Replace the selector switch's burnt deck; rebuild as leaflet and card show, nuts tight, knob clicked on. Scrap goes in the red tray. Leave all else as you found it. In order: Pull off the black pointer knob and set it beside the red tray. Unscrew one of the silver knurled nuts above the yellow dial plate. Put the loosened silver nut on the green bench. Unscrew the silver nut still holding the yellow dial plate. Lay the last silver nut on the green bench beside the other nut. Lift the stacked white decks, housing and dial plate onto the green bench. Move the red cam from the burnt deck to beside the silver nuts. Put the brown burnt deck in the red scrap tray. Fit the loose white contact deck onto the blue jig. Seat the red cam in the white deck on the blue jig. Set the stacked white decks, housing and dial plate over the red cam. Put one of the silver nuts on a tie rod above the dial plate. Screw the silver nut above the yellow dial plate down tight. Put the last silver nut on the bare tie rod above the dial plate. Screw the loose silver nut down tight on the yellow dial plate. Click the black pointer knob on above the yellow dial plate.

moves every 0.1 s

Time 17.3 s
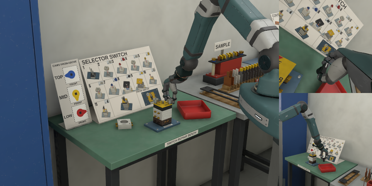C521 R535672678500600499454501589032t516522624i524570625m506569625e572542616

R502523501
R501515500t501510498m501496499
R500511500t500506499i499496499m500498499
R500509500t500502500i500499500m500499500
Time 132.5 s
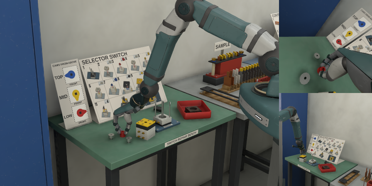C521 R480682620500600500414500551012t515533624i524559626m507560625e539550590

Rt501507498i499496499m500496499
R500498500t501505499m500497499
R500494500
R500491500
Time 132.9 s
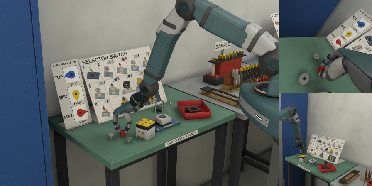C521 R480681620500600500414500551011t515532624i524558626m507559625e540549590

R501488500i499497499
R500489500
R500494500
hold
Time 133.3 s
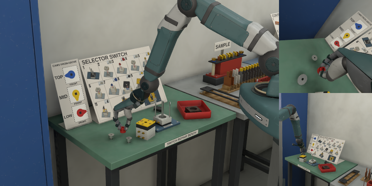C521 R480678620500600500414500551011t515532624i524558626m507559625e541546589

hold
R502491502
R507481505500501500500
R517474511500504500500
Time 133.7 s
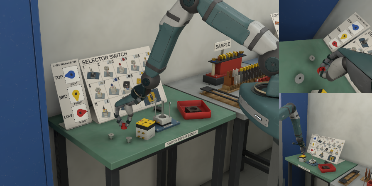C521 R482672622500600500415500552011t515533624i524559626m507559625e543543589

R527472517500506500500
R535472522500508500500
R539474525500509500500t501506498
R540475527500510500500t501507498
